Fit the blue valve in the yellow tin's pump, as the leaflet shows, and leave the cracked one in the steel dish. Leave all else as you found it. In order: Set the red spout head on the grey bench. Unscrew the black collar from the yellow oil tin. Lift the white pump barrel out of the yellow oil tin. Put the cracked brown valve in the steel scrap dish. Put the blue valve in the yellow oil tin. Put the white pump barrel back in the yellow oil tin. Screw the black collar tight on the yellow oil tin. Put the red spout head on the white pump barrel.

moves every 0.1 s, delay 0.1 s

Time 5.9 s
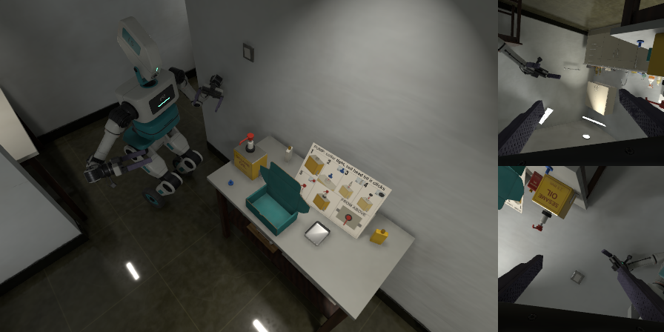C549 R370761498584507554448538576128e281797515 L433761598478507403594528481128e403812686

hold
R500498500 L500498500
R500494500e500494500 L500494500e500494500
R500488500e500487501 L500488500e499487500
R500482500e500481501 L500482500e499481500
R500478500e500479499 L500478500e501479500
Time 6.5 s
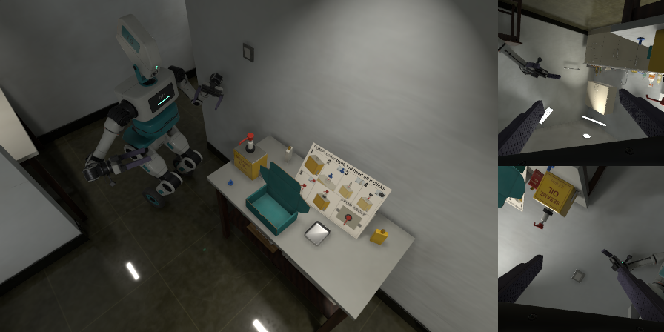C549 R370757498584507554448538576128e281794515 L433757598478507403594528481128e404810686

R500473500e500477497 L500473500e505477501
R500475500e500478498 L500475500e504478500
R500479500e500480500 L500479500e500479500
R500481500e500480501 L500481500e499480500
R500480500e500480500 L500480500e500480500
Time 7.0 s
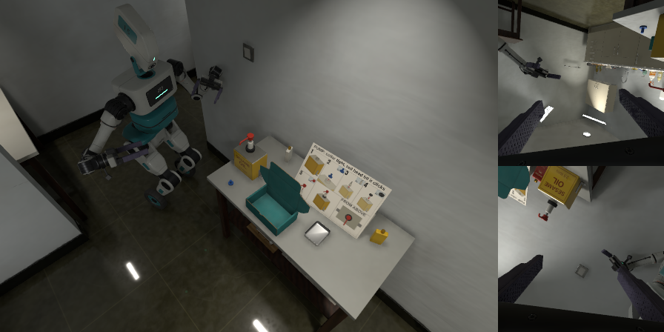C549 R370744498584507554448538576128e281782515 L433744598478507403594528481128e405798686

R500479500e500480500 L500479500e501480500
R500480500e500480500 L500480500e499480500
R500481500e500480501 L500481500e498480500
R500480500e500480500 L500480500e500480500
R500480500e500480500 L500480500e501480500
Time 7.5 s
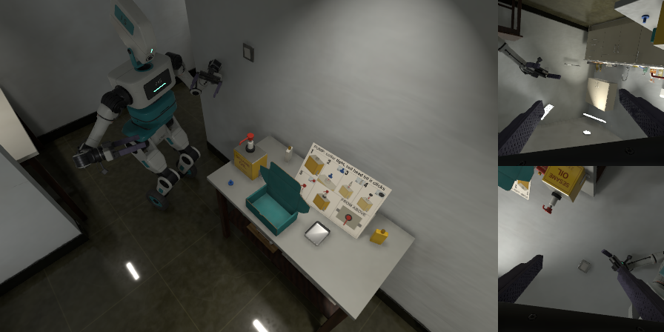C549 R370733498584507554448538576128e281771515 L433733598478507403594528481128e405787686

R500481500e500481500 L500481500e499481500
R500482500e500481501 L500481500e498481500
R500481500e500480501 L500480500e499480499
R500480500e500480501 L500481500e498480499
R500484500e500481502 L500484500e495481499
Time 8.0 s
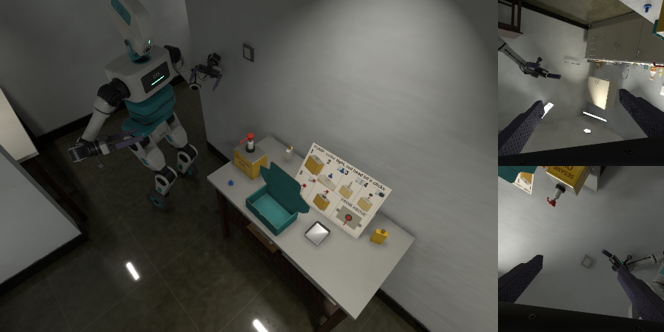C549 R370722498584507554448538576128e281760515 L433722598478507403594528481128e405776686

R500490500e500486503 L500490500e495486500
R500496500 L500496500
hold
hold
hold
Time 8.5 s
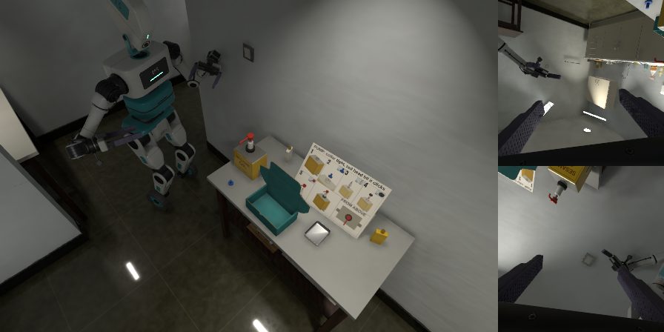C549 R370718498584507554448538577128e281755516 L433719598478507403594528481128e403770686

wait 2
B501500497
B502500491
B503500483
B504500476
B506500470
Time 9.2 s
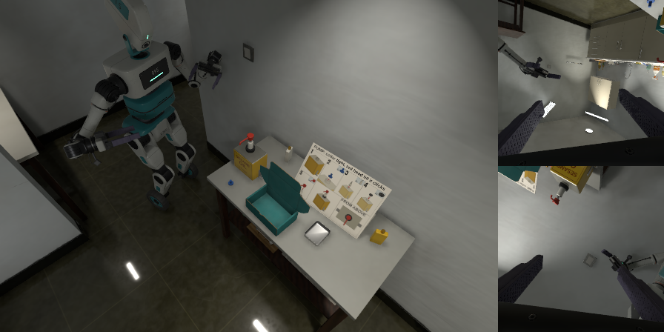C549 R368718497585507551450538578128e279755517 L434719595476507403594528478128e406770684

B508500464
L500500499 B509500458
R499500500 B510499452
B510499446
B511499441
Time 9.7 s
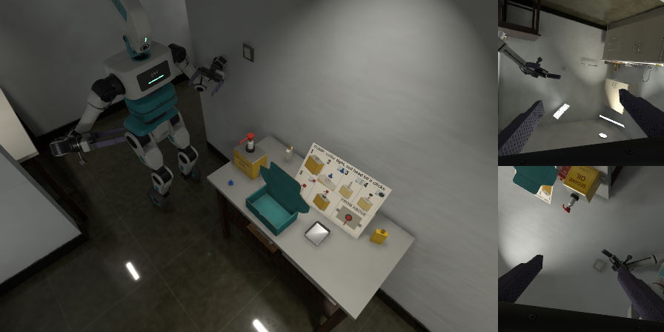C549 R355718492592507538462538584128e270755525 L434719579462507408589528465128e420770672

B513499436
B514499432
R500500499 B514499428
B515499425
B515499422
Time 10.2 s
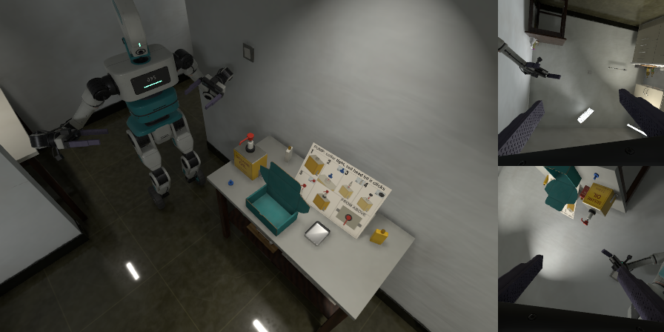C549 R330718488599507515484538591128e257755541 L429719554440507420578528444128e438770646

L500500499 B516499420
B516499418
L500500500500500500500 B517499417
B517499416
B517499416
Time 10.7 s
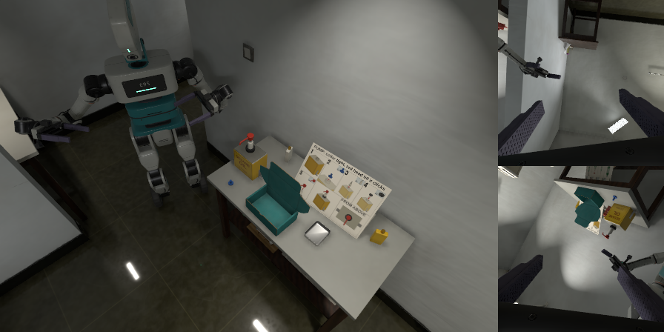C549 R301718492598507484512538592128e247755565 L415719525419507442557528423128e451770610

B516499416
B516498417
B516498419
B516499422
R500500500500500500500 B515500424
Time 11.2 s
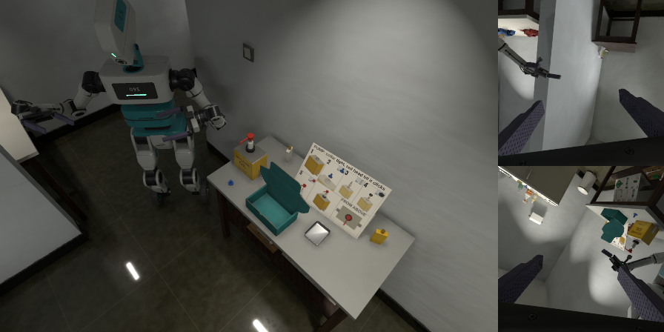C549 R273718506588507454540538583128e244755592 L391719501405507471530528409128e453770571

B515499427
B514499430
B513499435
B512499439
R501500500 B511499444
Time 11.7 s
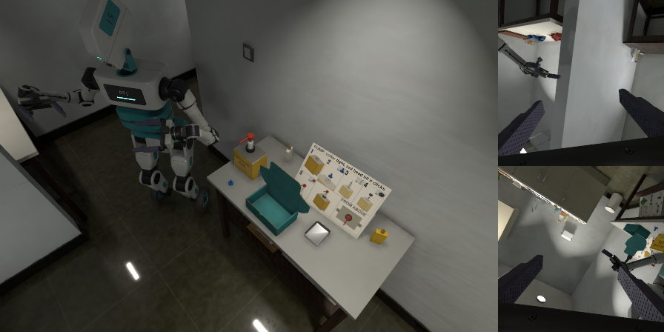C549 R254718524573507432562538569128e249755614 L366719487400507498504528404128e444770538

B510500450
B509500456
B508500461
B506500467
B505500474
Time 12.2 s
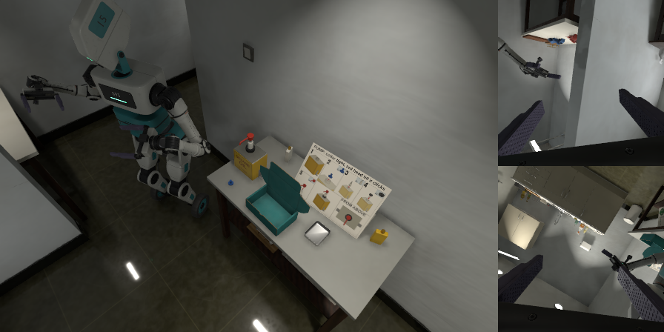C549 R244718538559507419573538557128e256755628 L347719482402507516487528405128e434770517

L501499500 B504500481
R500500499 B503500488
R500500498 L501500500
B507500506
B521500522
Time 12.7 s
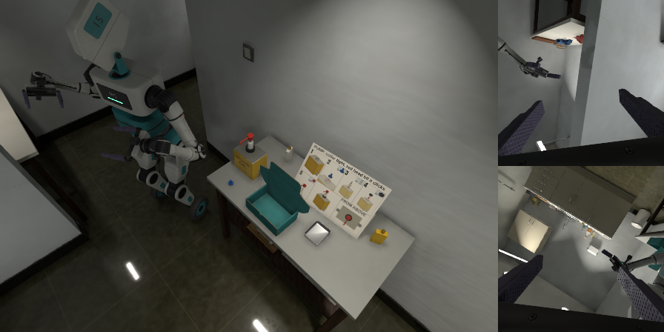C549 R241718544554507416577538552128e259755632 L341718481403507522481528406128e429770510

B535501536
R499501496 L499502496 B541501541
B535501534
B520501520
hold
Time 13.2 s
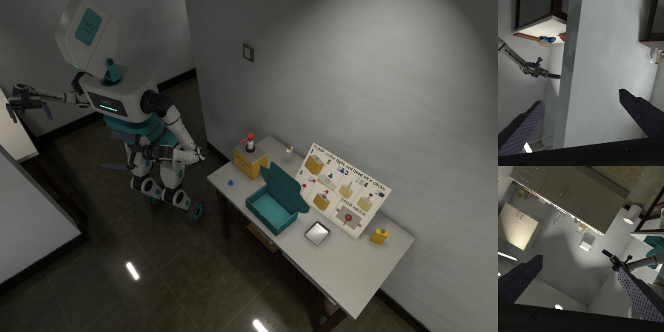C549 R237718515563507423570538561128e245755606 L344719465401507510492528404128e428770505

hold
R500500502 B499500500
L499500499 B502500503
B504500504
B505500505
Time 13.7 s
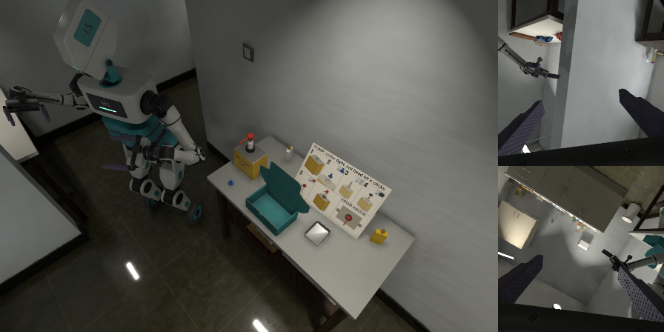C549 R238718513564507424569538561128e244755603 L345718464401507509493528404128e429770505

B506500505
B507500506
B507500507
B507500508
B508500508
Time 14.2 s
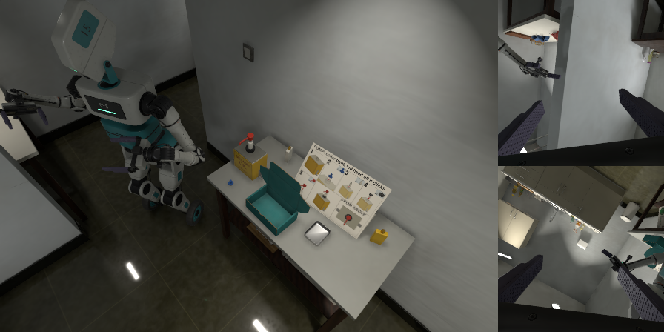C549 R238718507566507425568538563128e242755598 L346718460400507507495528404128e429770503

B509500509
B509500509
B509500510
B510500510
B511500511
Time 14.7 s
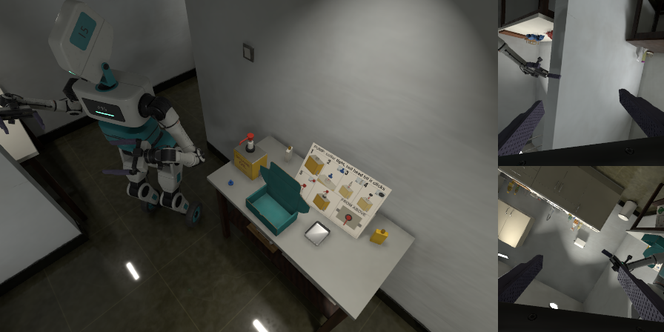C549 R238718500568507427566538565128e238755590 L347718456400507504499528404128e429770502

B511500511
B510500511
B510500511
B511500511
B511500511
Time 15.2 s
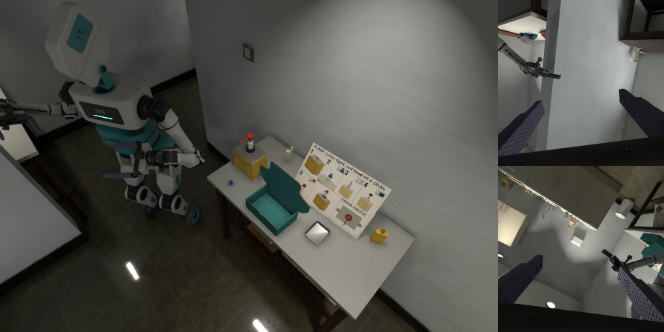C549 R238718490571507430563538568128e235755580 L350718451400507499503528404128e429770500

B511500511
B510500510
B510500510
B510500510
B509500510
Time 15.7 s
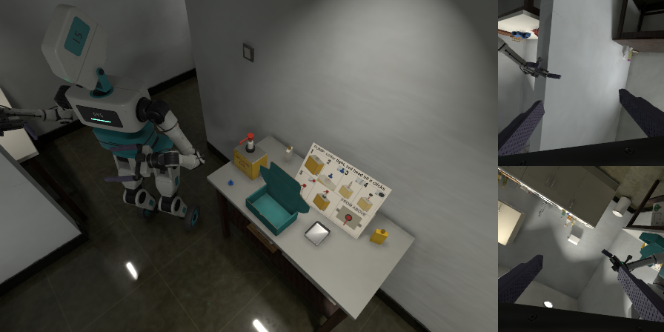C549 R238718480574507433560538570128e232755570 L352718446400507495506528404128e429770498

B509500509
B508500508
B508500508
B507500507
B506500506
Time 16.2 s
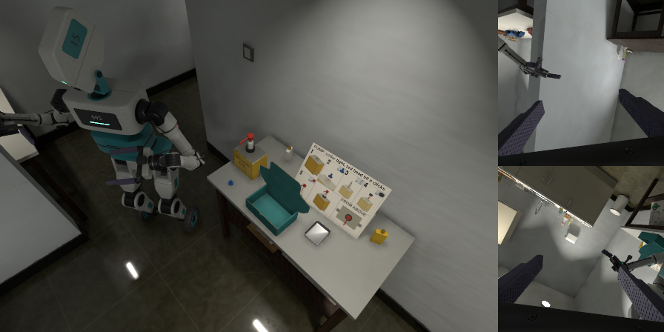C549 R239718472576507436558538572128e230755562 L354718442401507492510528404128e429770496

B505500506
B505500505
B504500504
B503500503
B502500502
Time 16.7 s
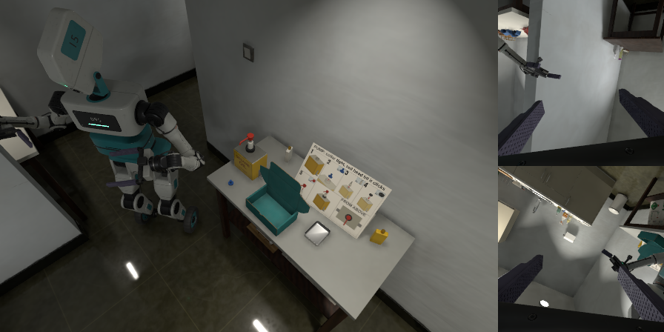C549 R240718467578507437556538574128e229755557 L355718439401507490512528405128e429770495

hold
hold
hold
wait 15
R509500498
R520500495
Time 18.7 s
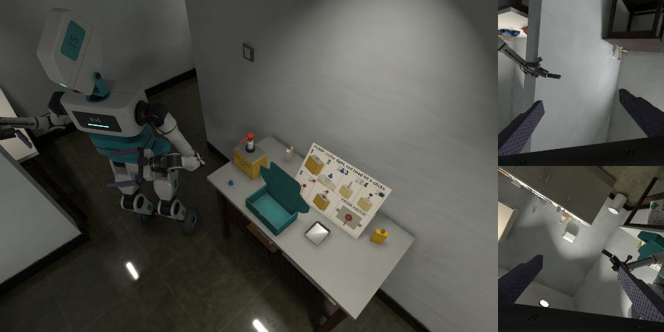C549 R240718466578507438556538574128e228755556 L355718439401507490512528405128e429770495

R531500492
R538500490
R542500489
R542500489
R536500491
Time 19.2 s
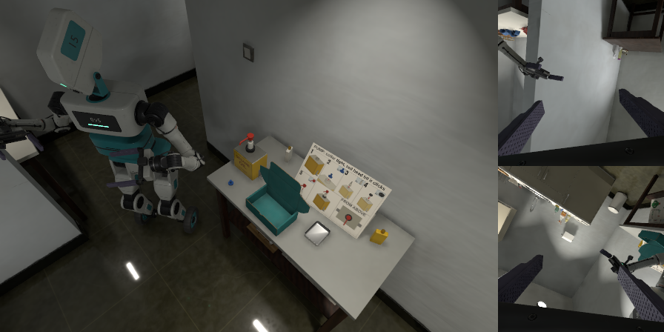C549 R257718462578507438556538574128e233758557 L355718439401507490512528405128e429770495

R527500493e503501502
R514500496
R504500499
hold
hold
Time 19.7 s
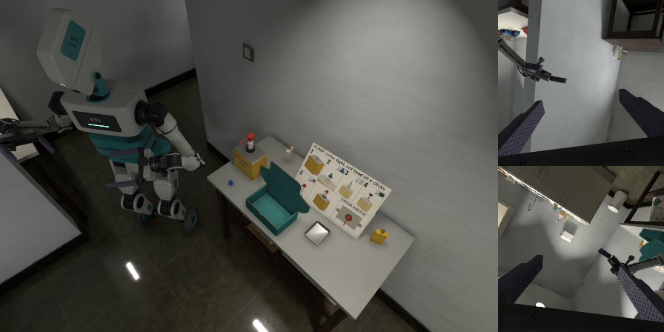C549 R269718458578507437556538574128e235759557 L355718439401507490512528405128e429770495

B501500502
B506500506
B512500512
B519500519
B525501526
R501500499 B531501533
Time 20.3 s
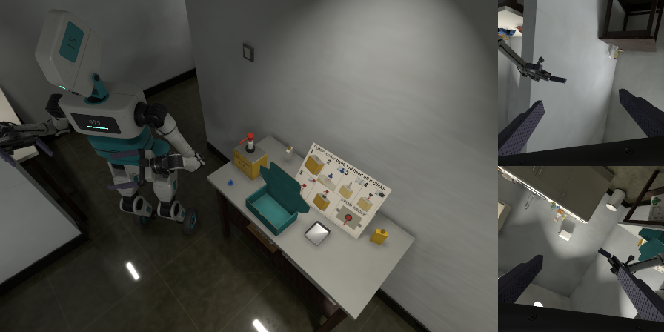C549 R271718451580507440553538576128e233759549 L357718435401507486515528405128e429770494

B536501539
B541502544
L501500500 B546502549
B551502554
B556503559
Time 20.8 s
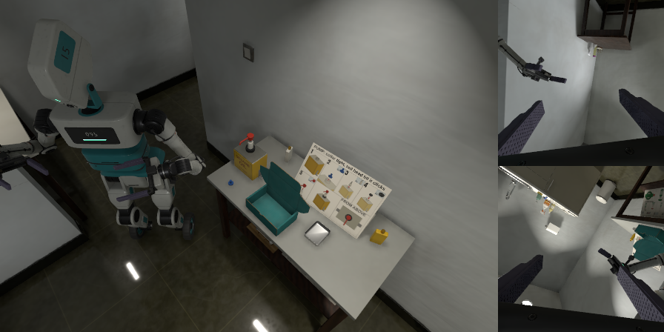C549 R281718422588507453541538583128e229759512 L369718419405507471530528409128e431770488

B560504563
B563504567
B566504570
R501500500 B568505573
B570505575
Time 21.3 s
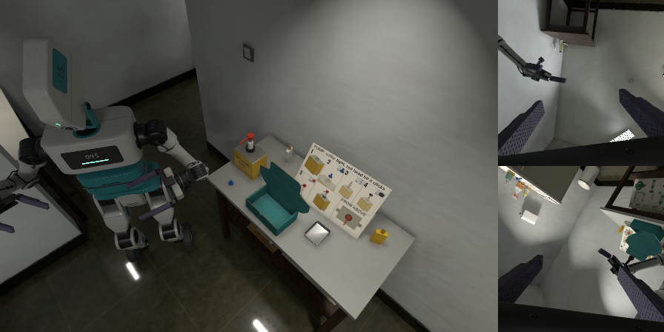C549 R307718378597507476520538590128e234759453 L393718396414507449551528419128e436770479

B571505576
R500500500 B572505577
R500500500500500500500 B573505578
B573505578
B572505576
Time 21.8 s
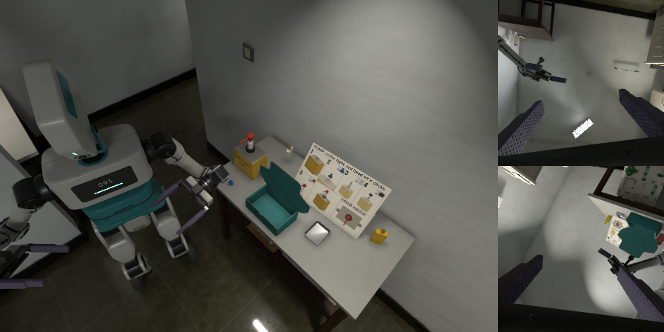C549 R350718336600507505493538592128e259759387 L427718379433507426572528437128e445770470

B570505575
B568505573
B566505570
B563504567
B560503564
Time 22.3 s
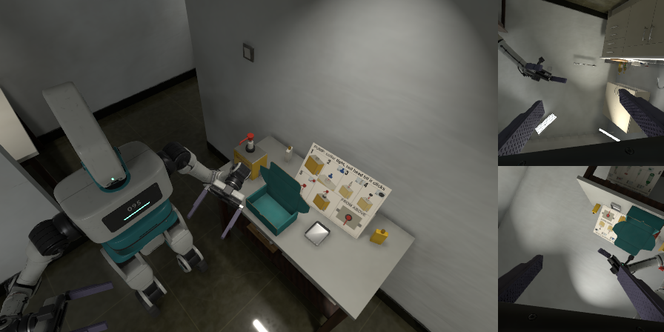C549 R402718309594507533467538586128e300759332 L464718372456507410587528459128e456770464

R499500500 B556503560
B551503555
B547502550
B542501544
B536501538
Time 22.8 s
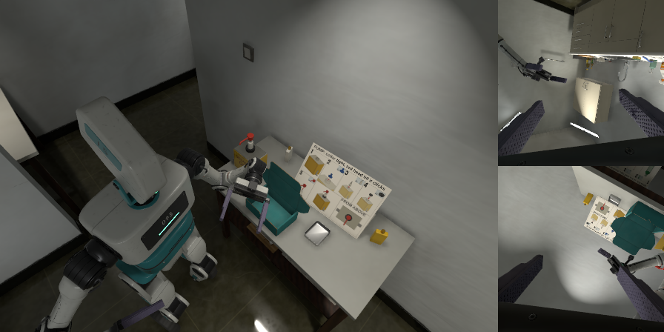C549 R447718299585507553449538577128e342759299 L494718374477507403594528480128e465770462

B531501533
L499500500 B525501527
R499500500 B519500520
B512500513
L499499500 B506500507
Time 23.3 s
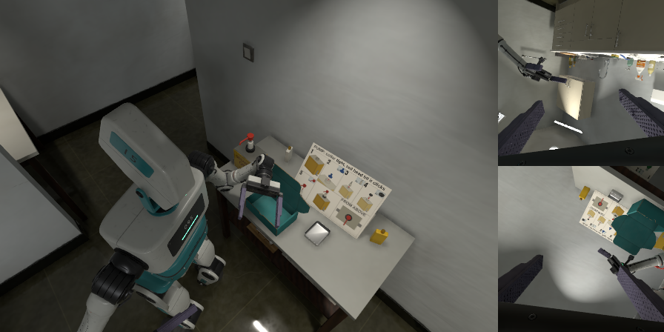C549 R471718297578507562440538571128e367759286 L509719377488507401596528490128e470770461

B502500504
B501500508
B502500517
R500500500 B503500526
B504500534
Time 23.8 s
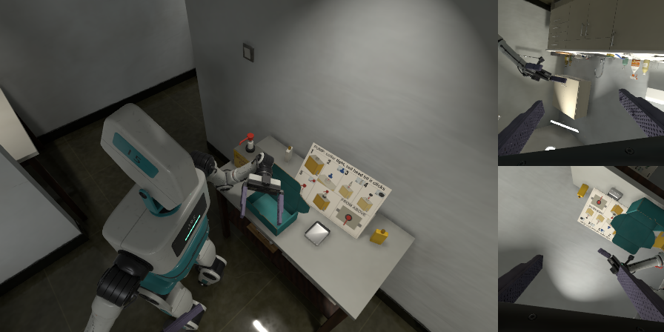C549 R475718299576507565438538568128e372759283 L510718379492507401596528494128e468770463

B505500541
B506500548
R501500501 L500500501 B506500555
B507500561
B507501566
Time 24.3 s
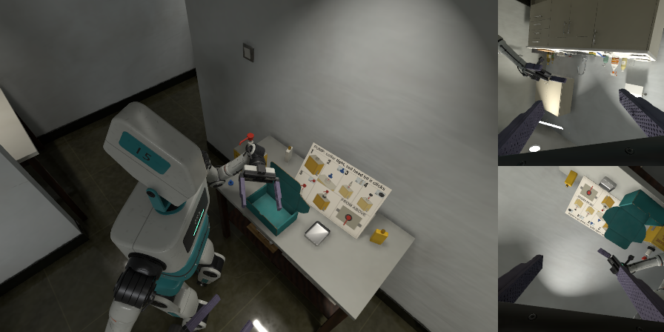C549 R490718308564507577427538557128e391759276 L512718394508507401596528510128e457770469

B508501571
B509501575
B509500578
R501500500 B509500581
B509501582
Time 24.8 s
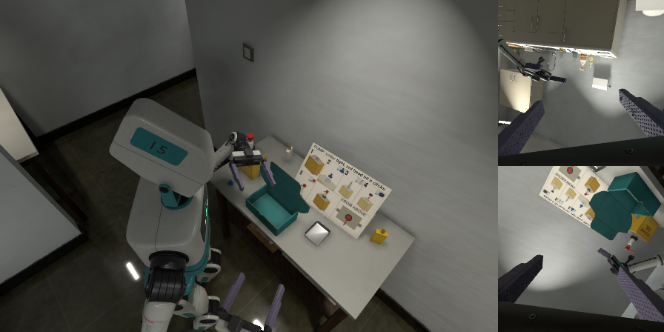C549 R511718330541507591414538535128e424759271 L509718418535507407589528536128e435770475

B509501582
B509501582
B509501581
L500500500 B509501578
B508500575
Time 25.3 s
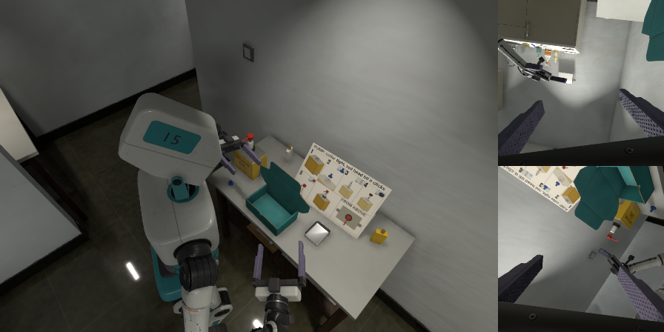C549 R527718359510507599408538507128e462759277 L497718442562507422574528561128e410770474

B508500571
B507500567
B507501562
R500500499 B506501556
B506500549
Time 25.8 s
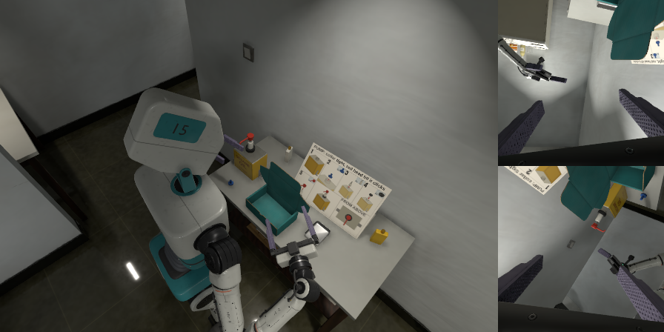C549 R532718388484507598409538483128e492759291 L482718460580507441555528579128e389770467

R500500499 B505500541
L501500499 B504500534
B503500526
B502500518
R501500499 L501500499 B501500509
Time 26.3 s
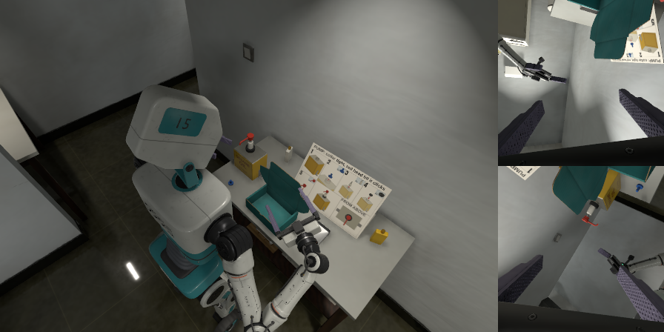C549 R532718404470507595413538469128e506759302 L472718467588507454543528586128e379770461

hold
R500500499
hold
hold
hold
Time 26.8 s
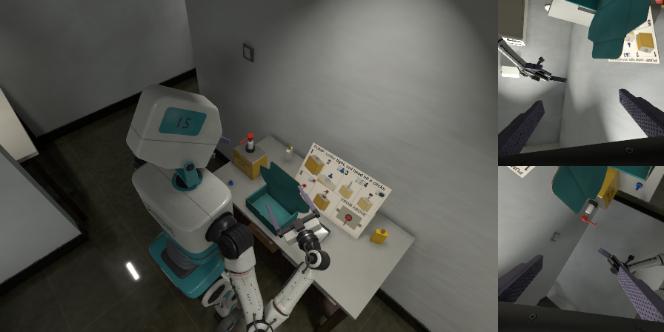C549 R532718405468507595413538468128e508759303 L471718468589507455542528587128e378770460

L503502504509501500460
L506505508518503501460
L509507513527504502460
L512508517534504502500
L513509519537505502460
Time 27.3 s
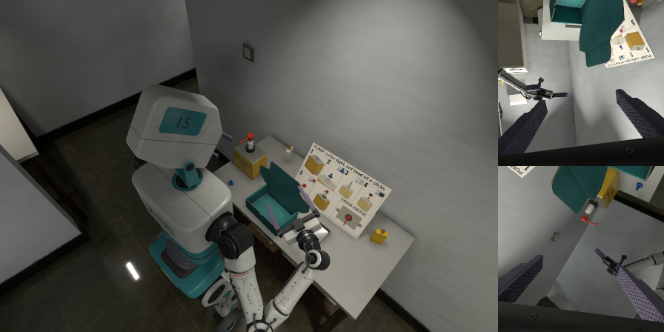C549 R532718405468507595413538468128e508759303 L474721472587522455546500589107e380766470

L512509520537505502468
L512509521538505502500
L512508521538505502500
L512507522537506503500e509479523
L512507522535508504500e511479522
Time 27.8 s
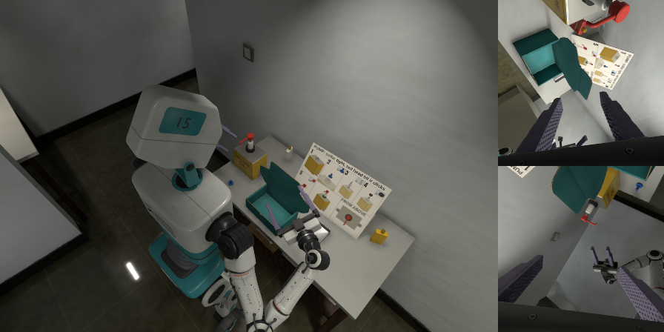C549 R532718405468507595413538468128e508759303 L481725483582551473555445563064e383753488

L512507521534510505500e512477522
L512507520533513507500e514476521
L511507520532515510500e518474520
L510507520530517512500e521473519
L510507520529519514500e518466520
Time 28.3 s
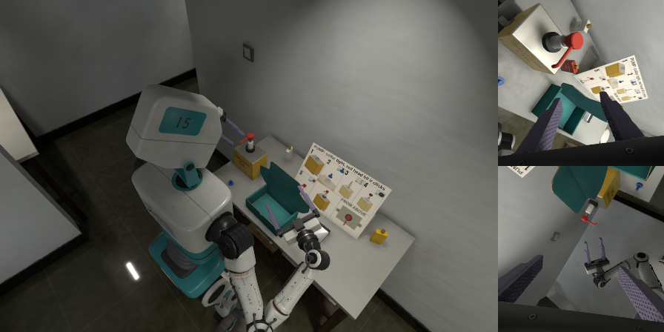C549 R532718405468507595413538468128e508759303 L487730494569572494572431505064e391740500

L510506520528520515500e515460519
L510506521528520516500e514461516
L510506522528520516500e516463512
L510505522528519516500e519470508
L509504520527519515500e515470506
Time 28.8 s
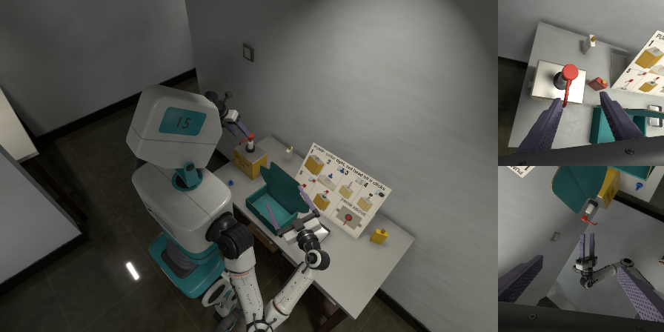C549 R532718405468507595413538468128e508759303 L493733506547587516578467447064e401720509

L508503516522516512500
L506502513516511509500
L503501507509506505500
L502500502
hold
